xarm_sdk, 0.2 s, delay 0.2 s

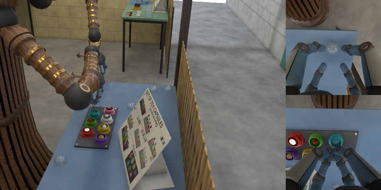R 401 -11 115, -1 -1 -100, 71 70 -1, 1, tips 0 -9 179, 10 0 180, 0 12 180, -11 0 180. L 352 365 83, 0 0 -100, -71 71 0, 69, tips 0 45 179, 44 0 179, 0 -44 179, -45 0 179. Base. Camera 668 -1421 950, 0 87 -49, 100 2 5
right.set_servo_cartesian([401.4, -10.7, 115.0, -179.2, 0.3, 134.6])
right.set_gripper_position(3)
right.move_thumb(0.0, -8.7, 179.1)
right.move_index(10.4, 0.2, 180.5)
right.move_middle(-0.3, 11.7, 179.8)
right.move_ring(-11.3, -0.3, 180.5)
left.set_servo_cartesian([352.0, 364.8, 82.6, -180.0, -0.1, -135.1])
left.set_gripper_position(302)
left.move_thumb(0.0, 44.8, 178.9)
left.move_index(44.4, 0.2, 178.9)
left.move_middle(0.4, -44.2, 179.4)
left.move_ring(-44.6, -0.2, 179.2)
base.move(0.0, 0.0, 0.0)

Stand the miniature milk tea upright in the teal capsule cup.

right.set_servo_cartesian([400.7, 3.1, 62.0, -179.9, 0.0, 134.7])
right.set_gripper_position(2)
right.move_thumb(0.0, -3.2, 176.1)
right.move_index(-0.5, -0.2, 174.7)
right.move_middle(-0.2, 2.5, 174.9)
right.move_ring(-0.3, 0.1, 174.6)
left.set_servo_cartesian([352.0, 364.4, 83.0, -180.0, 0.0, -135.1])
left.set_gripper_position(301)
left.move_thumb(0.0, 44.4, 179.4)
left.move_index(44.3, 0.2, 179.3)
left.move_middle(0.4, -44.3, 179.3)
left.move_ring(-44.3, -0.2, 179.2)
